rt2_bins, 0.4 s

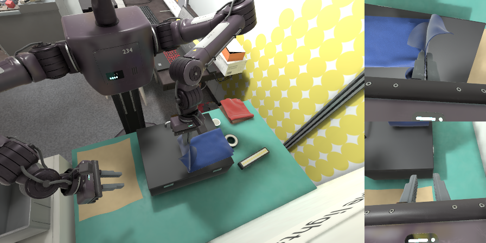R 506 -144 253, 6 70 -71, 100 -9 0, 28. L 470 125 253, 20 -5 -98, -9 -100 4, 3. Base. Camera 743 -65 848, -50 30 -82, 44 90 6

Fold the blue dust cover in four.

0 128 128 128 128 128 128 190 131 162 129 110 129 129 255 128 128 128
